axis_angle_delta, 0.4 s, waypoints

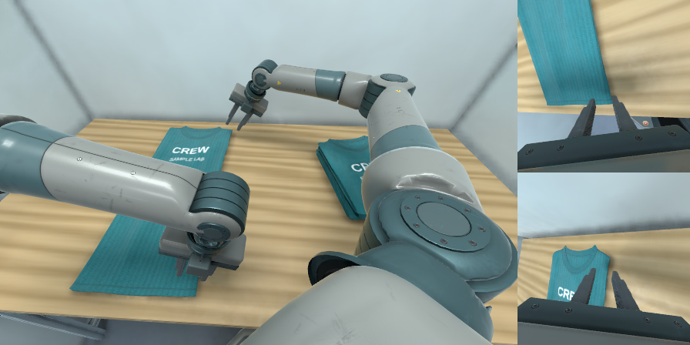R 728 -476 74, 51 17 -84, -63 -59 -51, 39. L 328 -64 77, 25 24 -94, -68 -64 -35, 39. Base. Head -42 45. Camera 115 -58 538, 52 -47 -71, -67 -74 0

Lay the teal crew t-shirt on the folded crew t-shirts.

right position: -2.0 1.9 2.8; rotation: -0.33 0.82 -0.47 12.9; gripper: 4.5
left position: 4.1 -0.3 2.7; rotation: -0.49 0.62 -0.61 12.6; gripper: 4.4
base: 0.0 0.0 0.0
head: 0.2 0.1
